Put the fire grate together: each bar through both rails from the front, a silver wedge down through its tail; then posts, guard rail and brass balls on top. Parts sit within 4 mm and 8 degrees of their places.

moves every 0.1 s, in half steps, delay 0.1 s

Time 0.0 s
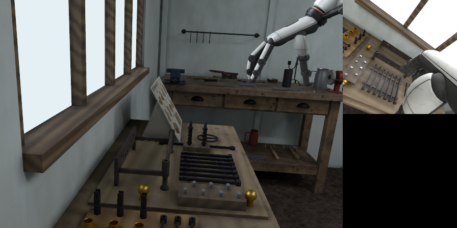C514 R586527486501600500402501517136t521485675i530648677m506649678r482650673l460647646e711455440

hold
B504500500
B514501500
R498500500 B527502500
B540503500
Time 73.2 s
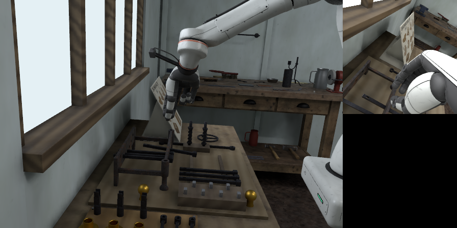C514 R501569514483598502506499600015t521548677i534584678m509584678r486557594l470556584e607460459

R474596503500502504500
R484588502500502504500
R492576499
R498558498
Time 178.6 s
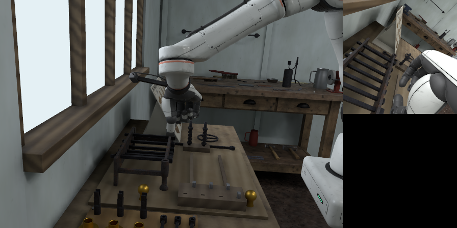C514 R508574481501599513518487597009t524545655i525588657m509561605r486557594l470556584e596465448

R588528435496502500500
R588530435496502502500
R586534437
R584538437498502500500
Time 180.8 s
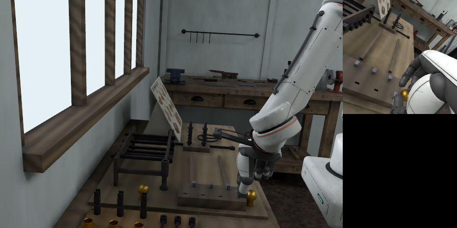C514 R554600445493599511522491597009t524545655i525588657m509561605r486557594l470556584e612460436

hold
R502512502
R502526502
R500530502
R500524502
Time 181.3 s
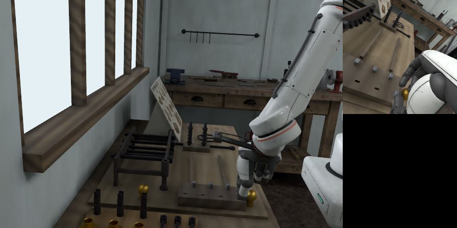C514 R554603445493599511522491597009t524545655i525588657m509561605r486557594l470556584e610461435

hold
R502502502
hold
Rt500503500i500497500
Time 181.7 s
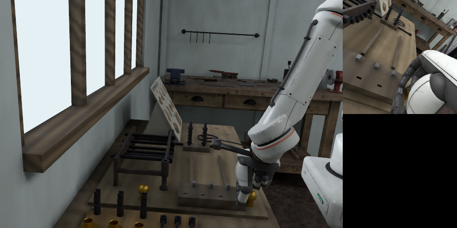C514 R554607445493599511522491597009t524545655i525588657m509561605r486557594l470556584e607462434

Rt500505500i500495500
hold
Rt500503500i501495500
Rt500503500i501495500
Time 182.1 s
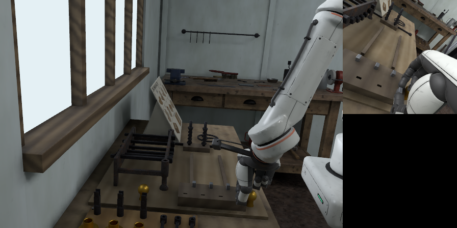C514 R554607445493599511522491597002t524549655i525584657m509561605r486557594l470556584e607462434

Rt500498500i501495500
Rt501503497i501496497m500501499r500500498l500500499
Rt501509495i501491494m500500496r500500496l500500496
Rt502515493i502488493m500499495r500500496l501500496
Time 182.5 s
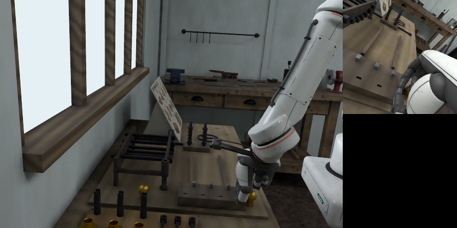C514 R554607445493599511522491597001t525549654i526581656m509562604r486557593l470556584e607462434

Ri502489494m500500495r500500496l501501496
Rt501514494i502488494m500500495r500500496l501501496
Ri502487494m500500496r500500496
Rt502514494m500500496r499501496l500501497
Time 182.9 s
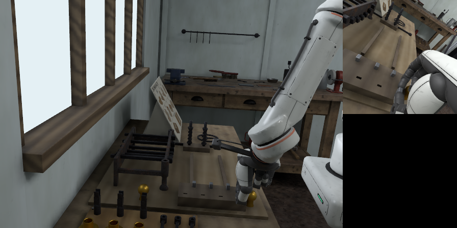C514 R554607445493599511522491597000t524551654i526580656m509562598r486557587l470557578e607462434

R500496500m500500496r499501496l500501497
R500480500m500500496r500501496l500501497
R502462502m500501496r500501497l500501497
R502448504
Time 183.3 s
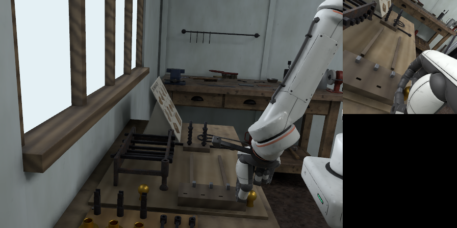C514 R554604445493599511522491597000t525551654i526580656m509562592r486558582l470558574e608462434

R498438504m500502498r499502498l500501498
R492420505500502502500
R487408509500502504500
R473404515501500506500m500501499r500502499
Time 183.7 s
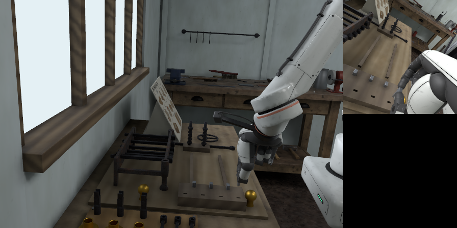C514 R553588445492599510523492597000t525551654i526580656m509564590r486560580l469559572e618457440

R460410522503500506500
R445422530502500504500
R429436536503500506500
R418454543503500506500
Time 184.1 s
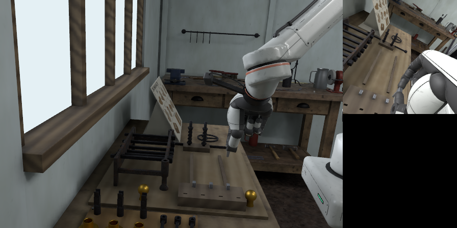C514 R543570450489599510523493597000t525551654i526580656m509565589r486561579l469559572e627455446

R412468545503500506500
R410482546503500506500
R406492548503500508500
R407502550501500508500
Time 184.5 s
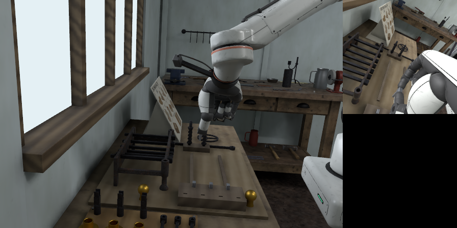C514 R523564460486598511523493597000t525551654i526580656m509565589r486561579l469559572e619457446

R408508548501500508500
R406514548501500508500
R406520548503498508500
R408524546503498508500
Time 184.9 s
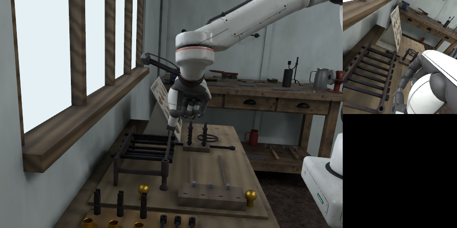C514 R502566470482598511524493597000t525551654i526580656m509565589r486561579l469559572e605461445

R412528545501500508500
R414532545501500508500
R412534545501498508500
R414538545501498510500
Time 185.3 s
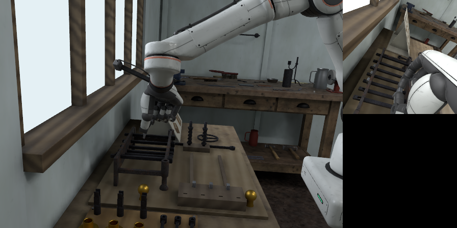C514 R482572480479597512524494597000t525551654i526580656m509565589r486561579l469559572e589470447

R418540543
R428538538501500508500
R443532530
R464526520501498506500
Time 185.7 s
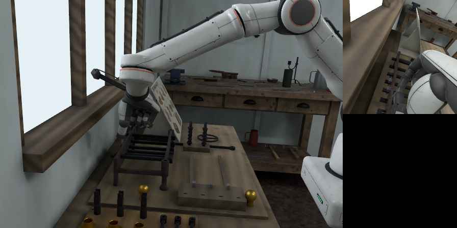C514 R465581488475596512524494597000t525551654i526580656m509565589r486561579l469559572e575482450

R485522510
R496512502
hold
hold
